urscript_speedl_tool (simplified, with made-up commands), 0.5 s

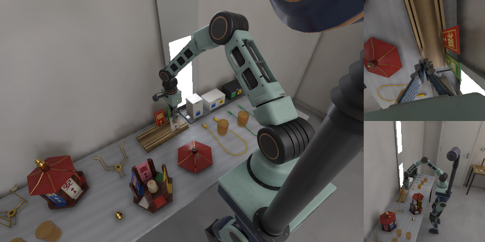R -91 750 767, 0 100 0, -61 0 79, 2. Base. Camera 873, -5 71 70, 100 7 0

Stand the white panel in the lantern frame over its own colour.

speedl(in_tool([0.004, -0.005, -0.115, 0.00, 0.00, 0.02]), a=5)
rq_move(255)
set_base([0.000, 0.000, 0.000])
